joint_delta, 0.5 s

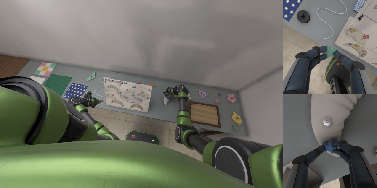R joints 1 10 71 39 -64 106, 550 -166 63, 1 1 -100, -50 -87 -1, 15, tips 0 -19 144, 12 14 146, -12 14 146. L joints 59 -15 113 45 -104 56, 329 436 172, 32 15 -93, 42 -91 0, 14, tips 0 17 146, 12 -15 146, -12 -14 146. Torso joints 761. Base. Head 11 64. Camera 94 12 985, 43 8 -90, 19 -98 0

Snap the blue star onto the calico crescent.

R499503482504512489485t500518493i500485493m500485494 L500500500500500500486t500486495i500512495m500511495 B500500500
